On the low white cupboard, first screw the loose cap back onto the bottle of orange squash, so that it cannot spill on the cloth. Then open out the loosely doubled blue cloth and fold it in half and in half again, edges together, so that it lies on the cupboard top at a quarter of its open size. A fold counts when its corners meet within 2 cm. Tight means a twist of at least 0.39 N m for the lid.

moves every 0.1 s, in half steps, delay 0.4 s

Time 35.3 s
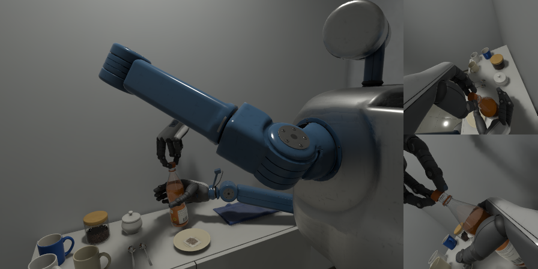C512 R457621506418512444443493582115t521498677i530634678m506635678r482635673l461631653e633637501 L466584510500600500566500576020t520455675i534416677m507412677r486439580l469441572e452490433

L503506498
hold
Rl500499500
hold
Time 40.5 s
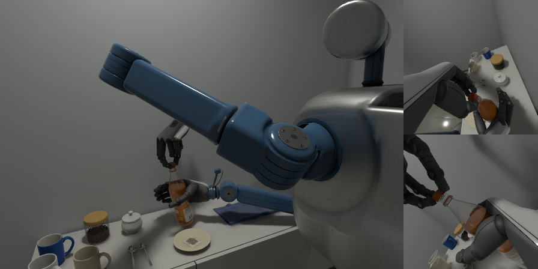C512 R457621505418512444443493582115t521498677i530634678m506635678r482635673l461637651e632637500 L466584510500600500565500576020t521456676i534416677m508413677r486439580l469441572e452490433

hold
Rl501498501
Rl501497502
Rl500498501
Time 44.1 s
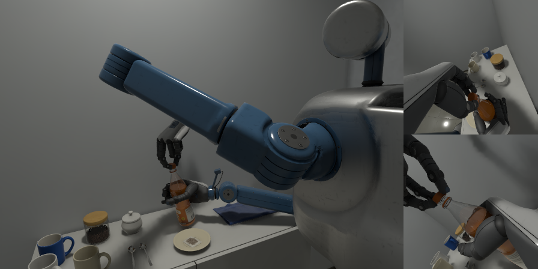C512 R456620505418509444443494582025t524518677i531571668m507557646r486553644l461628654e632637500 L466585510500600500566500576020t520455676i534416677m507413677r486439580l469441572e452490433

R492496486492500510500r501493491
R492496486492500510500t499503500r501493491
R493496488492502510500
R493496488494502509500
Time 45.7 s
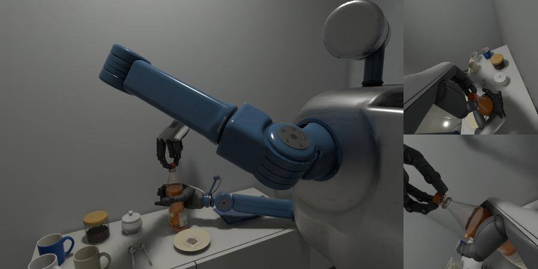C512 R452617501418489444444497583027t525515676i531572668m508554645r487546637l461628654e628638497 L466585510500600500566500576020t520455676i534416677m507413677r486439580l469441572e452490433

R497498495500500504500 L504502500
hold
R500498496
hold
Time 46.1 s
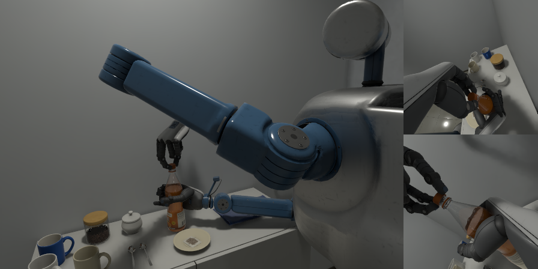C512 R451617501418487444444496583027t526514676i531572668m508554644r487546637l461628654e627637498 L466586510500600500566500576020t520455676i534416677m507413677r486439580l469441572e451491433

hold
hold
L504500500
hold
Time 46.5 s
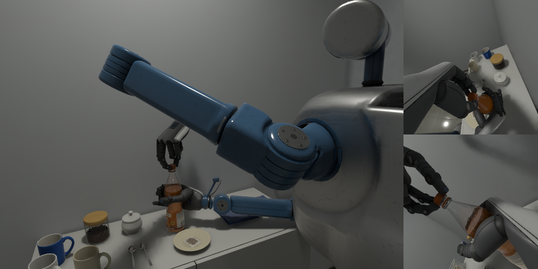C512 R450617500418486444444495583027t526514676i531572668m508554645r487546637l461628654e626636498 L466586510499600500566501576020t520455676i534416677m507413677r486439580l469441572e451491433

L504502500m500520490
L504502500
hold
L504502500
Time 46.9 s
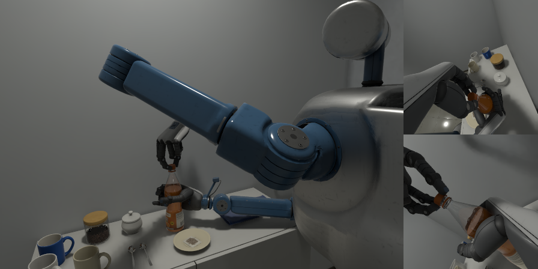C512 R450617500418485444444495583027t526514676i531572668m508554645r487546637l461628654e626636499 L466586510500600500566500576020t520455676i534416677m507412677r486439580l469441572e451491433

hold
hold
hold
L505504501500542500500
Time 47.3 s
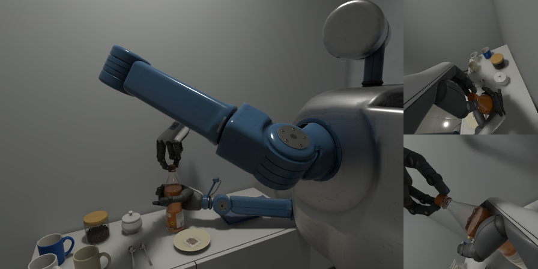C512 R451617500418485444444495583027t526514676i531572668m508554645r487546637l461628654e626636499 L466587509499600500566501575019t521456676i534417677m507413676r486439580l469441572e451491433

L505504501500586500500e481498458
L507502500500610500500
L506502499502612499500e462506415
L506502499502612499500
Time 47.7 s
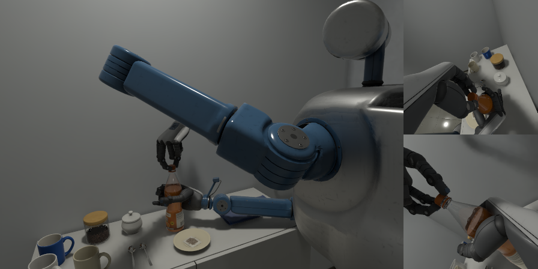C512 R450617501418485444444495583028t526514676i531572668m508554645r487546637l461628654e626636499 L466587510499600499572501569019t521456676i534417677m507413676r486439580l469441572e451491432

L505502497502610499500e450534388
L505502497503606501500m501518492
L505502497504600500500e455560380
L505500497504592500500
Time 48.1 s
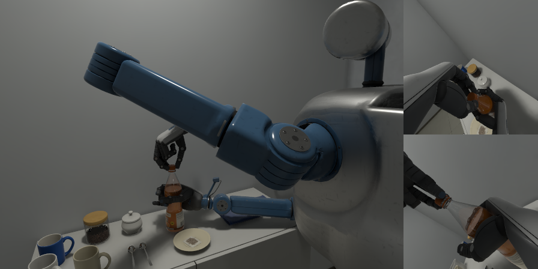C512 R451617500418485444444495583027t526514676i531572668m508554645r487546637l461628654e626636499 L466587510500600498600500498019t521456676i534417677m507413676r486439580l469441572e444491416

L505500497503586498500
L503500498503580498500e476562411
L502500499503574498500
L503500498503568498500
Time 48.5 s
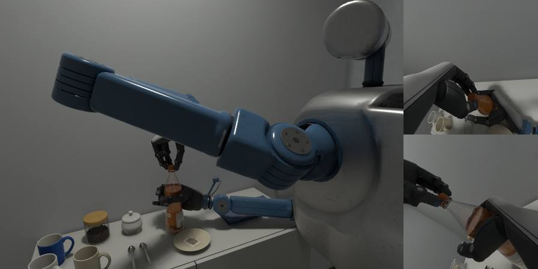C512 R450617500418485444444495583027t526514676i531572668m508554645r487546637l461628654e626636499 L467587510499600498575499433020t521456676i534417677m509413676r486439580l469441572e436501393

L503500498503566498500
L502500499503564498500
L501500497503562498500e490548480
L501500497502562499500e489554493
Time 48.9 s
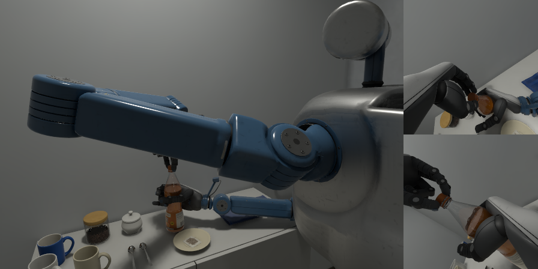C512 R450617500418485444444495583027t526514676i531572668m508554645r487546637l461628654e626636499 L467587509499600498530499405020t520456676i534417677m509413676r486439580l469441572e433511379

L499500498501562497500e489554505
L502500499501562497500t504463486i496515494e491548515
L502500499501562497500
L502500499499564498500
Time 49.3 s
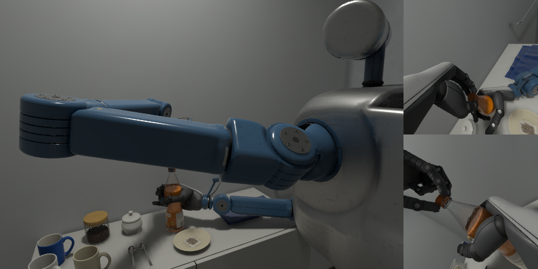C512 R450617500418485444444495583027t526514676i531572668m508554645r487546637l461628654e626636499 L467588509498600499485499401020t521456676i534417677m510413676r486439580l469441572e431520374

L502500499499568498500
L503500501499574498500
L500500500499578498500
L500502500497584499500e504496596
